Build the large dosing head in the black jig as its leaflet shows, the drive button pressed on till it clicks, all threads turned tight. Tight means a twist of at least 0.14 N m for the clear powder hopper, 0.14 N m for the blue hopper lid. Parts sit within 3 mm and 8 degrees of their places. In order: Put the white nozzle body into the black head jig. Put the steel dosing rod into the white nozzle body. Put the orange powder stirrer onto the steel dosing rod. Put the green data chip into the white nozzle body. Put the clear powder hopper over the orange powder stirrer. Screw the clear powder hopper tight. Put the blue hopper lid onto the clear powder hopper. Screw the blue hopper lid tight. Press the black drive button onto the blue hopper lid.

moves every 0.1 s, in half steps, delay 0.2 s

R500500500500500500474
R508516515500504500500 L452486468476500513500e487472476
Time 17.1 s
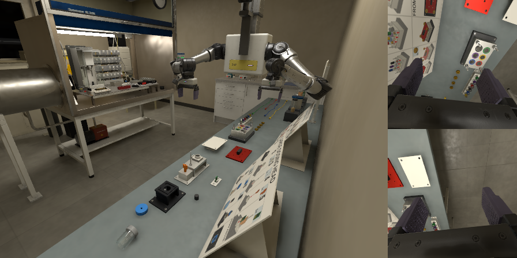C523 R490566514500600500414500551094e471528593 L604565498500600500414500551094e678550511

R524538537500512500500 L379464417439502537500e462440451
R533560558500520500500 L348448405430502542500e431452451
R542572570500526500500 L363446437452504530500e411482467
R545580578500532500500 L378448463469504520500e404494476
R547580578500534500500 L388446464474504517500
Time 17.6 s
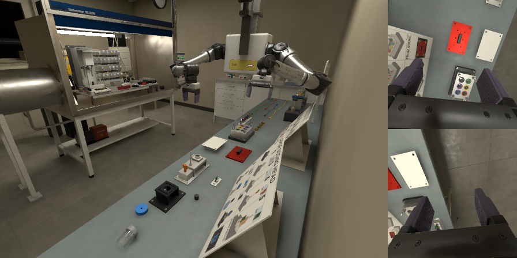C523 R497577525500600500422500562068e468536602 L577556483477590462415500552094e665542503

R547578578500534500500 L394440457472504517500
R547578578500536498500 L399436453472504517500
R545580576500534498500 L405434452474506519500
R544578572500530500500 L413432451474506519500e432484496
R537570559500524500500 L423432452474504517500e440480497
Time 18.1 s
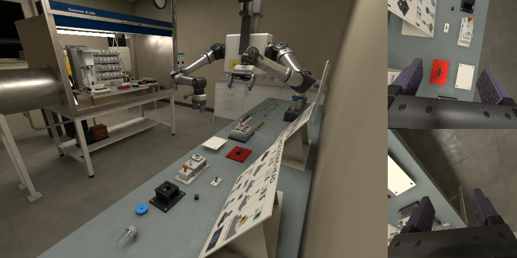C523 R510599546500600500446500584068e469550617 L549540471462574444417500555094e642537499

R523556539500516500500 L433436454476504517500
R511538522500508500500 L443438455478504515500
R505520507500504500500 L454446460480502514500
R502508502 L469460472487502510500
L486480486493502505500
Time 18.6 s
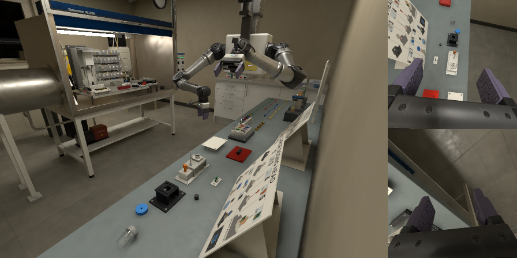C523 R516612556500600500458500591068e471557624 L532523459452554432419500558094e629532498

hold
R500500500
hold
B502500502
B509499507
B518498514
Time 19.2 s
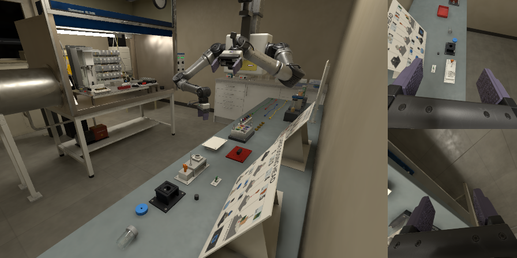C523 R516613556500600500458500591068e471557624 L531521458450551430419500559094e628531498

B528498521
B538497529
B546494535
B553492540
L498500500 B559490544
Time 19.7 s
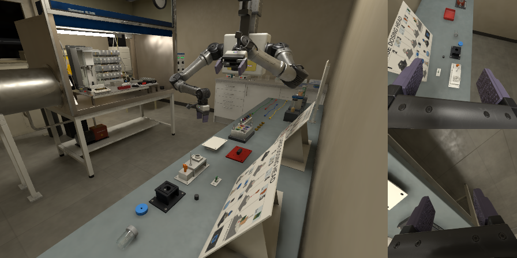C523 R513613539500600500451500587068e462557599 L536521442455551427415500552094e630531487

B563487548
B565484550
B566482551
B565479551
B563477550
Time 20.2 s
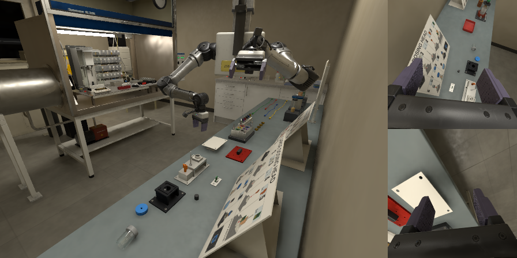C523 R508613498500600500437500577068e447557548 L547521407468551420407500537094e631531468

B559476549
B553476545
B547476540
B541478534
B533482528
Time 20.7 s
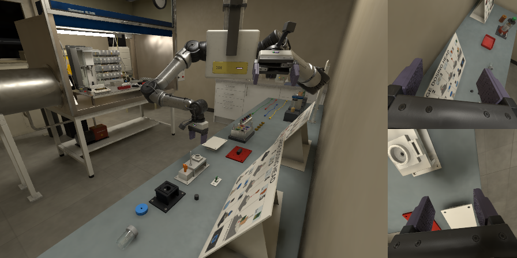C523 R505612460500600500424500565068e435557500 L559521377483551416402500520094e631531453

B524485522
B515489515
B507495507
hold
hold
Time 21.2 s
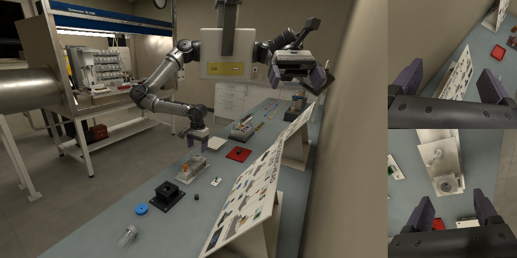C523 R503612443500600500418500558068e431557480 L565521365491551415401500511094e630531448

hold
hold
hold
hold
hold
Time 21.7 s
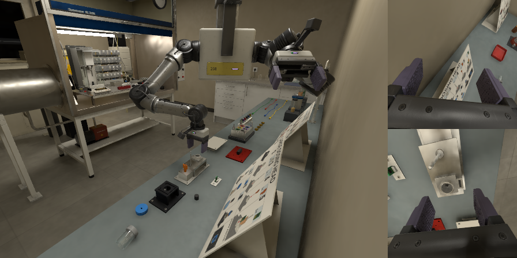C523 R504612443500600500418500558068e432557480 L565521365491551415401500511094e630531448

R499500494
R497500490
R499500490
hold
R500500498
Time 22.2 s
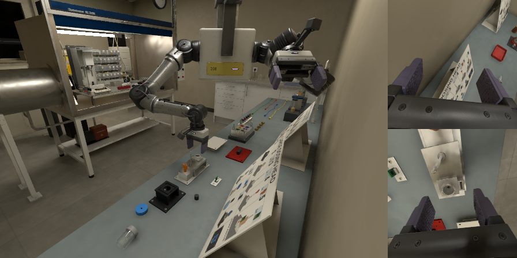C523 R503613441500600500418500558068e432557480 L565521365491551415401500511094e630531448

R498500500500498500500
hold
hold
R500518500500500500495
R500536500
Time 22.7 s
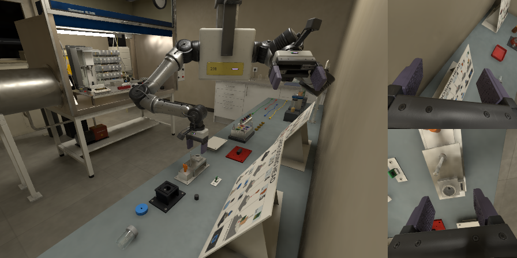C523 R503613441500600500418500557068e432557480 L565521365491551415401500511094e630531448

R500544500
R500540500
R500532500
R500524500
hold
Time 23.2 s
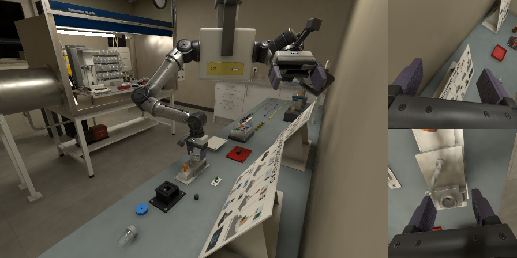C523 R503622441500600500418500557063e434561482 L565521365491551415401500511094e630531448

R500504500
hold
hold
R500498500502500500460
R500498500502500500460
R500500500500500500460
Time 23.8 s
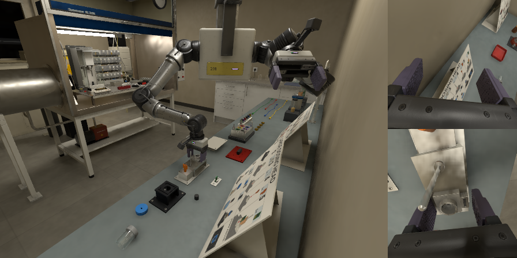C523 R503624441500600500418500557063e434561482 L565521365491551415401500511094e630531448

R500500500500500500460
R500500502500500500460
R500500500500500500490
R500494500500500500490
R498456498500500500490
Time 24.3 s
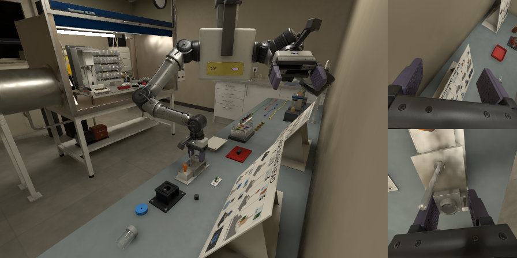C523 R503624441500600500418500557051e434561482 L565521365491551415401500511094e630531448

R497412496e480464483
R490384485e477452475
R484380470502500500500e480448469
R465404441504500500500
R448438411506500501500
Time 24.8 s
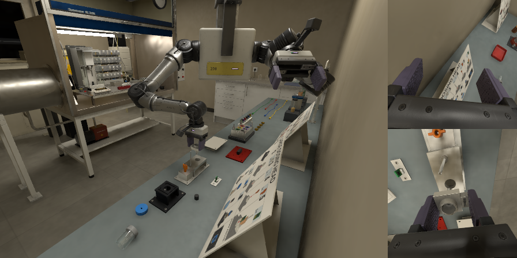C523 R501602438500600500418500557051e430552477 L565521365491551415401500511094e630531448

R439478392506500501500
R435512387504500500500
R435534389502500500500
R437542392502500500500
R438550394502498502500
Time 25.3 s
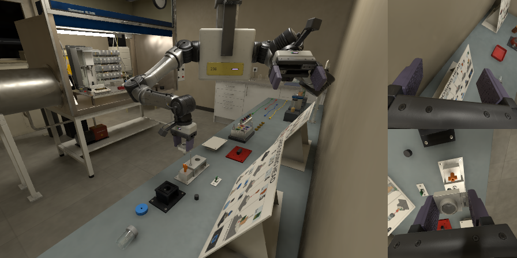C523 R485597411500600506418497557051e432545470 L565521365491551415401500511094e630531448

R443556402502498502500
R460556433
R479550461
R490536485
R498520496
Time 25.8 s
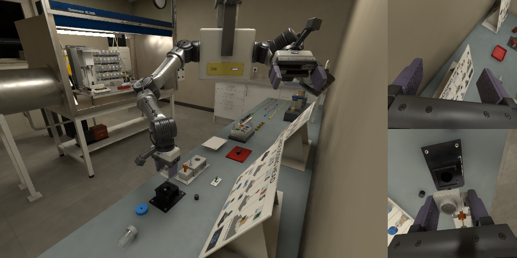C523 R473611390499600508418495556051e446546461 L565521365491551415401500511094e630531448

hold
R500504500
hold
hold
R502518498500502500500
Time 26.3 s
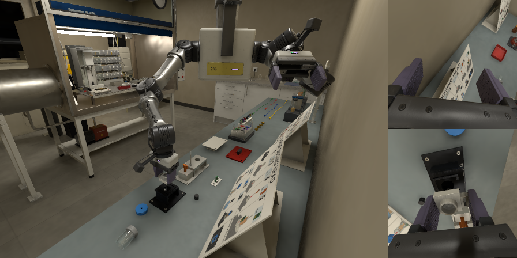C523 R472614389499600507418495556051e448547461 L565521365491551415401500511094e630531448

R502536498e521506492
R502540498
R498530498500500502500
R500520500
R500510502
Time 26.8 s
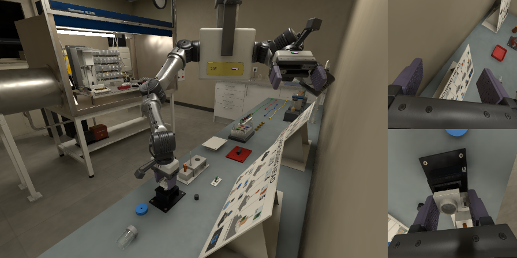C523 R473621389499600508418494557051e452549460 L565521365491551415401500511094e630531448

R500504504
hold
R500502504
R502504502
R502504498
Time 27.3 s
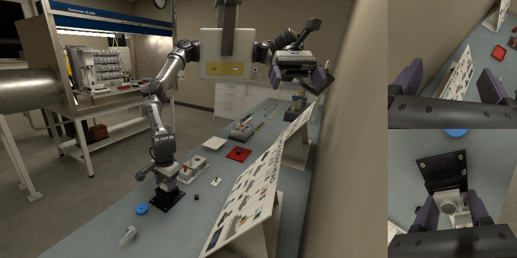C523 R472623389498600507418494557051e452549460 L565521365491551415401500511094e630531448

R503504494
R503504494496500500500
R502506498490502499500
R502504502488500497500
R500506504492500497500
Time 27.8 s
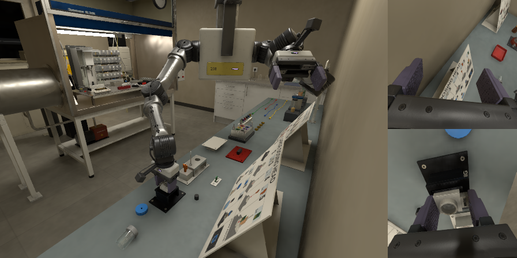C523 R473624389499600504418496558051e452550461 L565521365491551415401500511094e630531448

R500504502496500500500
hold
hold
R500504502500500500510
hold
hold
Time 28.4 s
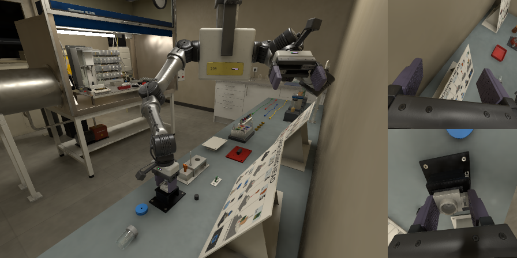C523 R473624389500600500418500557051e449551462 L565521365491551415401500511094e630531448

hold
R502496502
R510472517
R520446537
R535440563
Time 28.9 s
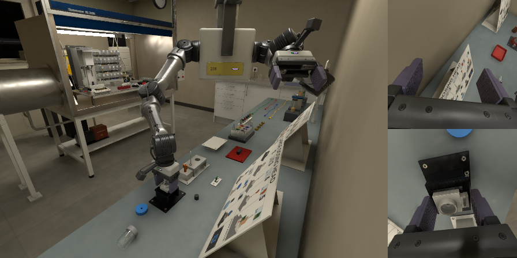C523 R473623390500600500418500557061e447551463 L565521365491551415401500511094e630531448

R550448583
R557454594e450496532
R557456596e460494527
R553460593e471500525
R554466589e481504520
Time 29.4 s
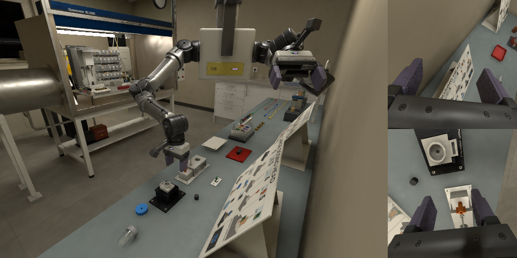C523 R485609409499600499418500557061e433549472 L565521365491551415401500511094e630531448

R544482572502502498500e490508513
R530496550
R515506526
R507506509
hold
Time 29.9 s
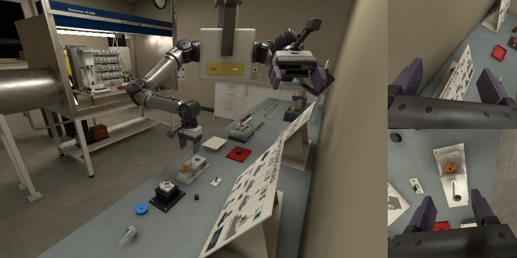C523 R496604428500600500419500558061e430551476 L565521365491551415401500511094e630531448

R500502500
hold
hold
R500520500500498500460
R500538500500498500460
R502542502500500500460
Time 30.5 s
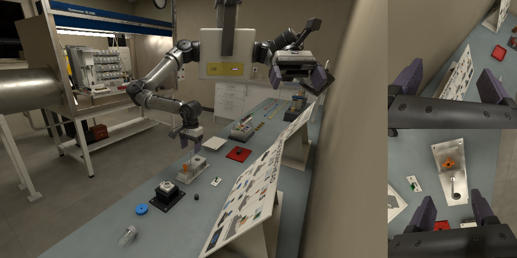C523 R496605428500600500419500558061e430552476 L565521365491551415401500511094e630531448

R500532502
hold
R498504500500500500466
R500500500
hold
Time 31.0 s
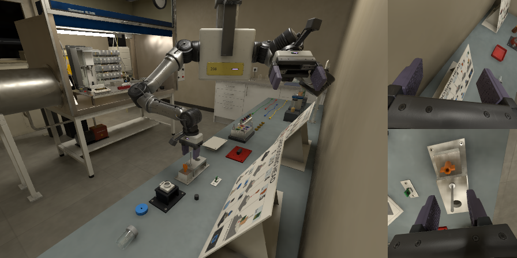C523 R496613428500600500418500558039e432554477 L565521365491551415401500511094e630531448

hold
hold
hold
hold
R500500500500500500482
hold
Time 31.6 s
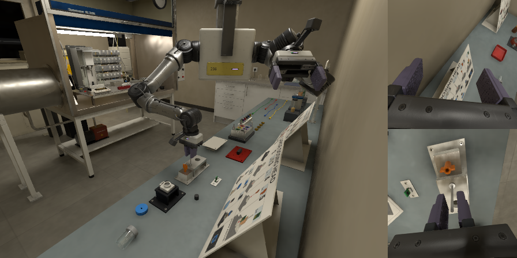C523 R496613428500600500418500558018e432554477 L565521365491551415401500511094e630531448

hold
hold
R500478500
R500440498
R499406494
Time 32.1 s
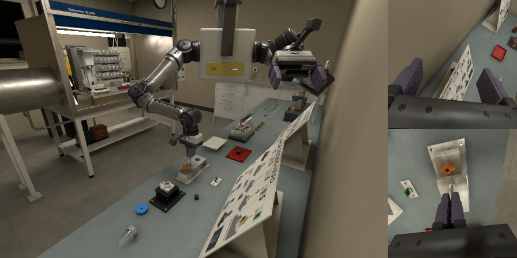C523 R496611428500600500418500558003e431554477 L565521365491551415401500511094e630531448

R495388489e485452478
R482406468
R460446429
R446484401
R443504392
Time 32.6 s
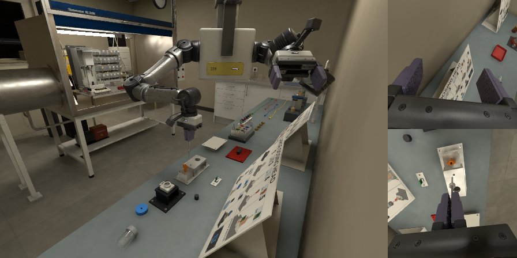C523 R492589420500600500418500558003e428544472 L565521365491551415401500511094e630531448

R441512392
R442516394
R450518411
R466522435
R480522463
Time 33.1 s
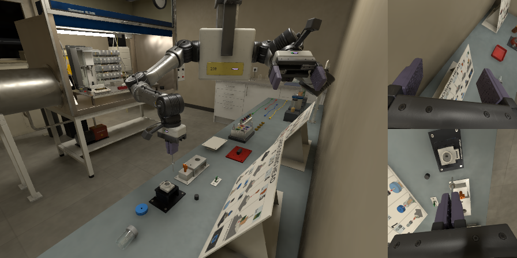C523 R477591393501600501418500558003e436540464 L565521365491551415401500511094e630531448

R492518483
R497510496
hold
hold
hold
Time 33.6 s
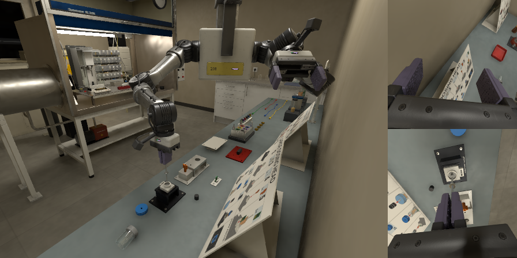C523 R474595388500600500418500558003e440540462 L565521365491551415401500511094e630531448

R500508500
R502516500500498500500
R502526500e506504499
R500534500e508508499
R500542500e512514499
R500548500
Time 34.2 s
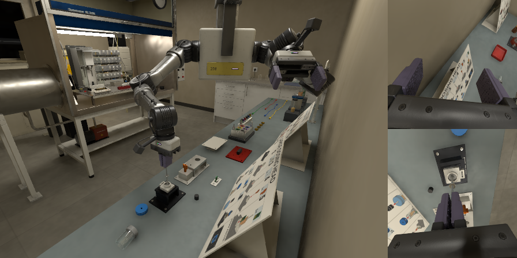C523 R474600388500600500418500557003e441542462 L565521365491551415401500511094e630531448

R500540500
R500528500
R498518500
R500512500
R500506500
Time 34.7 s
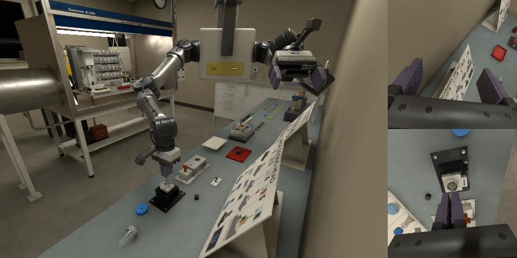C523 R474609388500600500418500557003e444545462 L565521365491551415401500511094e630531448

hold
hold
R500502500500500500525
hold
hold
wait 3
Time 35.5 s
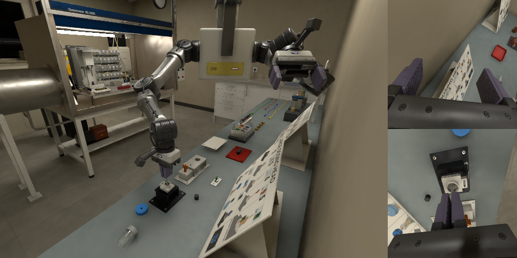C523 R474610388500600501418500557013e444546462 L565521365491551415401500511094e630531448

R500500500
hold
R502480504500486500500
R505442509500460500500
R513430528500432500500
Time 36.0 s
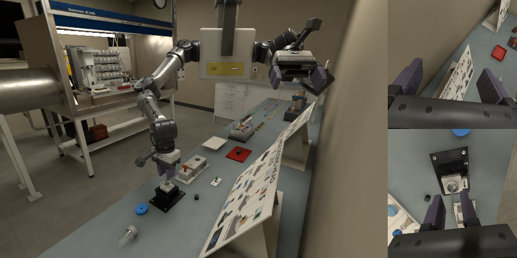C523 R474610388500600501417500556028e444545462 L565521365491551415401500511094e630531448

R529450560500410500500e449478520
R540492583502396500500e454492527
R542530586502392500500e469506526
R542556582502394500500e481516524
R541566580500398498500
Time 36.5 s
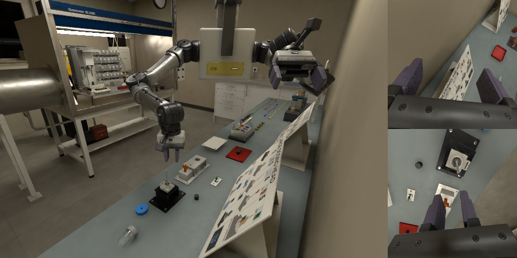C523 R481600402499600500401499484028e432542467 L565521365491551415401500511094e630531448

R534562569500414498500
R524552549500442500500
R513536526502468500500
R507520511502484500500
R502508502500494500500
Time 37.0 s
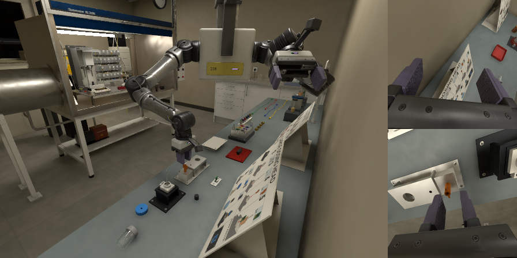C523 R490615419500600500439499421028e431547471 L565521365491551415401500511094e630531448

hold
hold
hold
R498516500500500500494
R498532500
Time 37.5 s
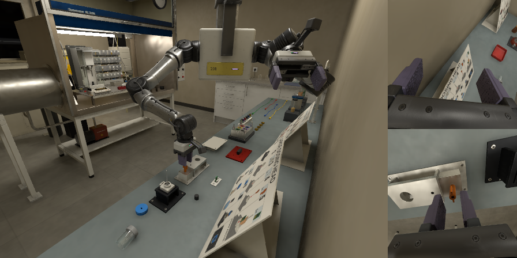C523 R490617419500600500442500418028e432547471 L565521365491551415401500511094e630531448

R500534502
R500524500
R500512500
hold
hold
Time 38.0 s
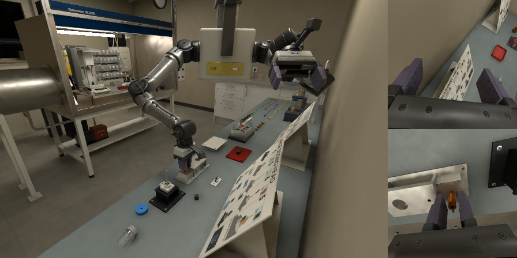C523 R490623419500600500442500418022e433550472 L565521365491551415401500511094e630531448

hold
hold
hold
R500500500500502500478
hold
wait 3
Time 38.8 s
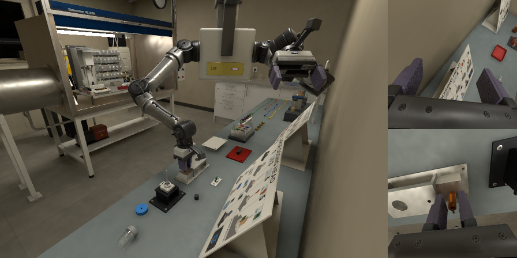C523 R490623420500600500442500419019e433550472 L565521365491551415401500511094e630531448

hold
hold
hold
R500482500
R500448500
R492424485500480500500
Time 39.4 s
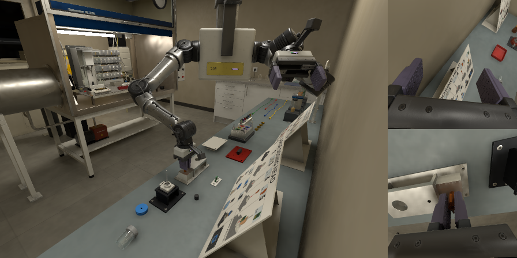C523 R490622420500600500442500419011e433550472 L565521365491551415401500511094e630531448

R481420459500446500500
R471430442502420500500e493444471
R470444436500408500500e502448470
R468452436500402500500
R469458438500400500500
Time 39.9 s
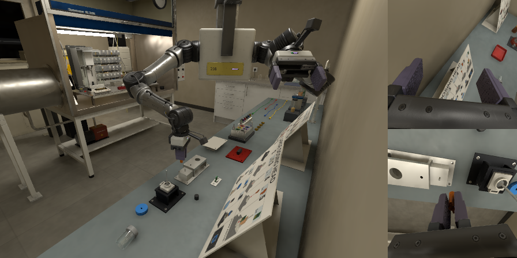C523 R484603409500600500490500400011e430537467 L565521365491551415401500511094e630531448

R468460434500402500500
R464464429500404500500
R467478438500416500500
R477502455500440500500
R487518474498464500500
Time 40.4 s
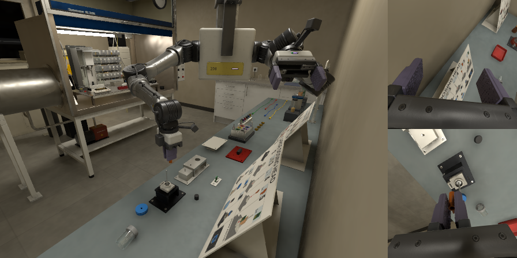C523 R476594391500600501570500429011e435530460 L565521365491551415401500511094e630531448

R495516491498482500500
R498508498
R500504500500498500500
R502502500
hold
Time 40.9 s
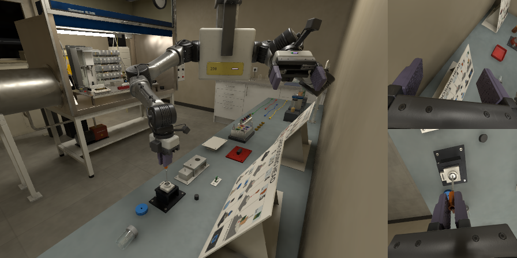C523 R474597388500600500582500442011e438531459 L565521365491551415401500511094e630531448

hold
R500504500498500502500
R500512500
R500520500
R500526500
R500538500
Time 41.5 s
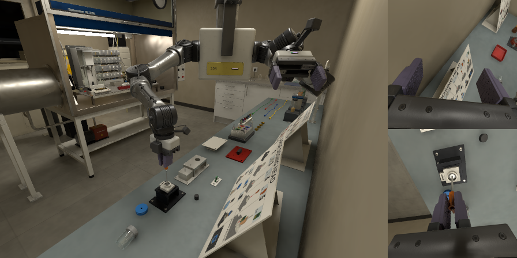C523 R474598388500600499582500442011e438532459 L565521365491551415401500511094e630531448

R500550500e516520498
R500556500e518520498
R500552500
R500540500
R500528500
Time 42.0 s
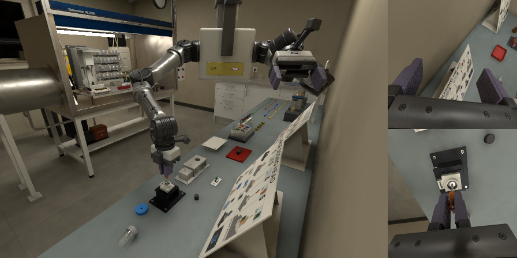C523 R474611388500600499582500442011e443537458 L565521365491551415401500511094e630531448

R500520500
R500512500
hold
R500502500
hold
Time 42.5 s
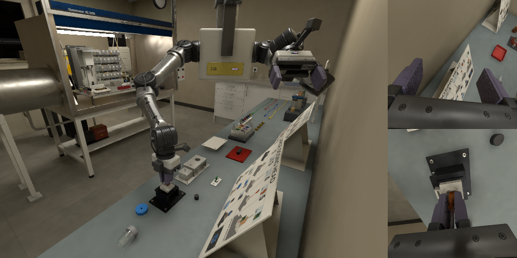C523 R474616388500600499582500442011e445540458 L565521365491551415401500511094e630531448

hold
R500502500500502502519
hold
R500502500500500500500
hold
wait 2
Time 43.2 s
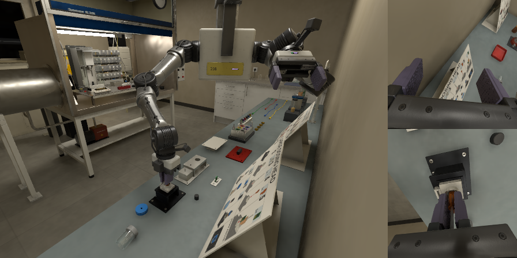C523 R474616388499600499581500442014e445540458 L565521365491551415401500511094e630531448

hold
hold
R500478500
R500438500500502500500
R502402500500514500500
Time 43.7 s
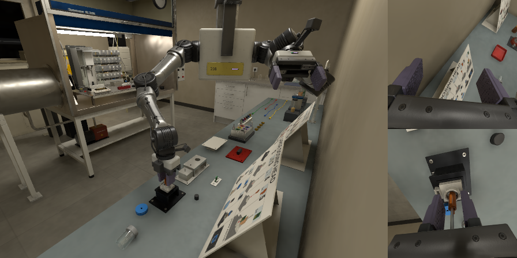C523 R474616388499600499581500442030e444539458 L565521365491551415401500511094e630531448

R507384505500534500500e460444501
R526390515500550500500e470448498
R555412531500560500500
R581460544502566498500
R592516552502572498500
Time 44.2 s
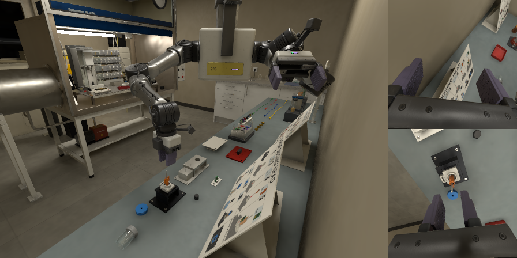C523 R478590390499600498562499422030e436527459 L565521365491551415401500511094e630531448

R594560552502574498500
R589580549502574498500
R583586544500574498500
R581586544500572500500e550558502
R579586544500568500500e554556505
